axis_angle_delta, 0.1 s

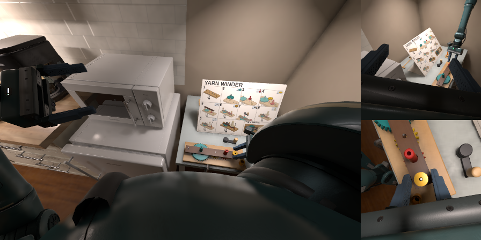R 208 -391 887, 37 33 -87, 68 -73 1, 36. L 413 51 1260, -2 -100 -7, -92 4 -38, 110. Base. Head -28 49. Camera 98 -36 1419, 59 -31 -75, -46 -89 0

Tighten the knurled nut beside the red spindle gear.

right position: 0.0 0.0 0.0; rotation: -0.70 0.72 0.00 6.3
left position: 0.0 0.0 0.0
base: 0.0 0.0 0.0
